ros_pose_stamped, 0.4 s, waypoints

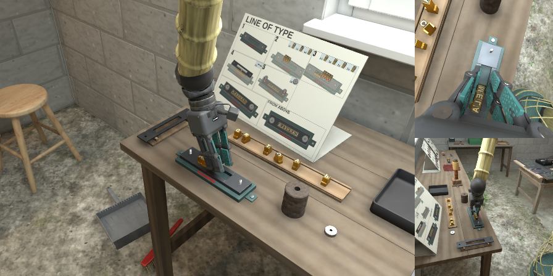R 707 -347 814, -3 -34 -94, -100 6 1, 22. Base. Camera 150 -764 1416, 62 50 -61, 63 -77 0
pose: {position: {x: 0.7065, y: -0.3466, z: 0.8137}, orientation: {x: 0.674, y: -0.718, z: 0.118, w: 0.130}}
gripper: {position: 0.0221}
base: {forward: 0.0000, left: 0.0000, turn_left: 0.000}

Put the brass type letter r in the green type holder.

pose: {position: {x: 0.7521, y: -0.3495, z: 0.8518}, orientation: {x: 0.675, y: -0.723, z: 0.137, w: 0.060}}
base: {forward: -0.0001, left: 0.0000, turn_left: -0.001}
